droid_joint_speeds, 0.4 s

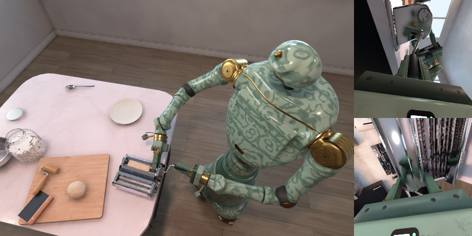R joints 23 39 -31 102 79 -44 -102, 529 -159 89, 60 66 -46, -36 -30 -89, 54. L joints 15 11 -49 90 -73 12 -19, 432 -105 65, 53 -85 0, -17 -11 98, 22. Torso joints 430. Camera 669 209 1017, -34 -48 -81, -83 55 2

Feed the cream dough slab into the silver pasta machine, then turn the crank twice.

[0.00, 0.00, 0.00, -0.01, 0.01, 0.00, -0.01, 0.73, -0.04, -0.03, 0.04, 0.21, 0.61, -0.25, 1.25, 1.00, 0.001]
